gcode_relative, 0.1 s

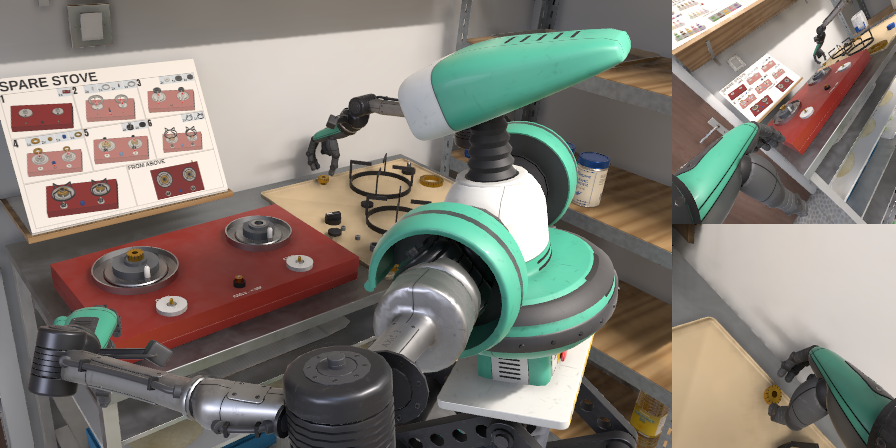R 640 -586 51, 1 0 -100, 98 -22 1, 40, tips 15 19 125, 24 74 125, 6 74 125, -10 40 66, -21 39 60. L 478 382 120, 23 -32 -92, -52 76 -39, 90, tips 15 6 125, 21 -99 126, 4 -99 125, -12 -100 122, -28 -99 104. Base. Camera -115 938 729, 38 -81 -44, -89 -44 5

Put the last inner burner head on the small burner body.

T1 G91 G1 X-0.3 Y-0.6 Z-7.2 A0.0 B0.0 C-0.2 S40.0
